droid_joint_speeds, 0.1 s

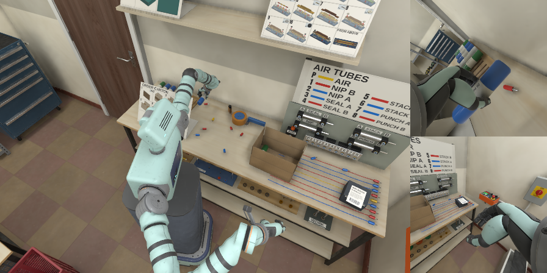R joints 59 78 -24 107 116 -80 78, 497 -232 430, 0 57 -82, 100 0 0, 32, tips 13 17 105, 18 62 106, 4 62 105. L joints 23 106 -87 67 127 -67 142, 82 776 111, 6 -3 -100, 92 -39 7, 27, tips 13 -20 104, 17 -60 105, 3 -59 105. Torso joints 320. Base. Camera 342 -582 1323, -12 63 -77, 99 15 -4

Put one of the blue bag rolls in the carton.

[0.01, -0.02, -0.01, -0.03, 0.00, -0.01, -0.02, 0.60, 0.000, 0.000, 0.000, 0.000, 0.000, 0.000, 0.000, 0.000, 0.000, 0.01, 0.00, 0.01, 0.00, -0.01, -0.03, 0.02, 0.85, 0.000, 0.030, 0.010, 0.002, -0.020, 0.000, 0.000, 0.000, 0.000, 0.000, 0.000, 0.000, 0.00]
